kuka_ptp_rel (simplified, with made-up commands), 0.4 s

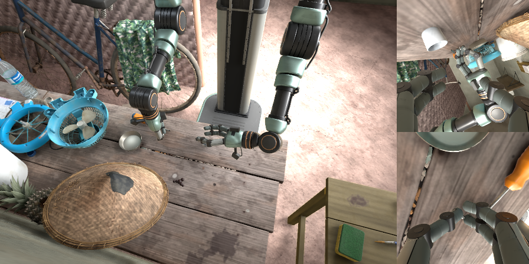R joints 10 -4 73 -4 -86 153, 450 -203 720, -6 1 -100, -88 -47 5, 0, tips 0 -8 145, 12 8 146, -12 8 147. L joints 21 -3 35 75 -81 116, 450 -18 784, -4 -97 -26, 86 -16 49, 50, tips 0 34 146, 12 -33 146, -12 -33 147. Torso joints 786. Camera 856 131 1497, -49 -21 -85, -28 96 -7

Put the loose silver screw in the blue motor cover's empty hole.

R: PTP_REL {A1 0.03, A2 0.00, A3 0.39, A4 0.01, A5 -0.42, A6 -0.03}
